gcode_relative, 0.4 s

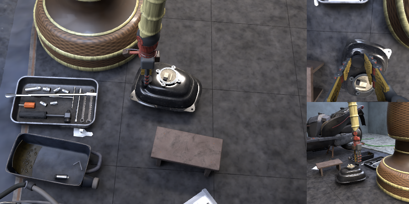R 376 274 170, 0 1 -100, -100 -8 0, 41. Camera 1262 286 1579, -48 1 -88, -6 100 5

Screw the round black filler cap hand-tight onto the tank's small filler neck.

G91 G1 X1.2 Y-6.0 Z-8.1 A0.0 B0.0 C0.0 S36.3
